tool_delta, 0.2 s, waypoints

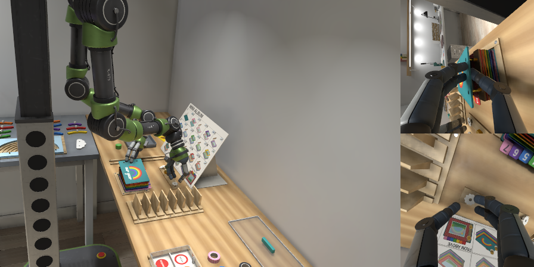R -9 777 1306, 0 100 0, -81 0 58, 25, tips 0 -22 146, 12 20 147, -12 21 147. L -232 756 1374, -20 42 -88, 2 90 43, 0, tips 0 9 145, 12 -7 146, -12 -7 146. Base. Camera 1629, 5 39 92, 99 -12 0

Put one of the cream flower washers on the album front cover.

R500501503500500500501t500500500i500500500m500500500 L500500500500500500500t500491496i500507497m500508496 B500500500
